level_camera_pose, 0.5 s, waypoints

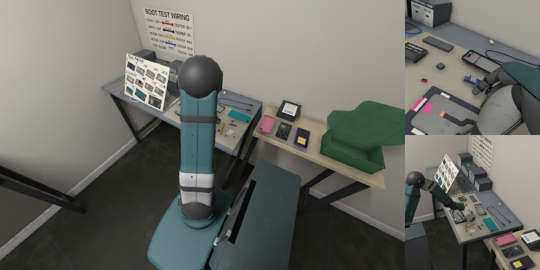R -16 623 664, -35 91 21, 53 1 85, 52, tips 15 1 125, 15 93 126, 6 43 74. Base. Head -59 50. Camera 1540, 0 77 64, 100 0 0
R496656416465591521553501585052t500500500i500500500m500500500 B500500500 E500500

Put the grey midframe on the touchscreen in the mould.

R498656420465591521554501584058t500496500i500504500
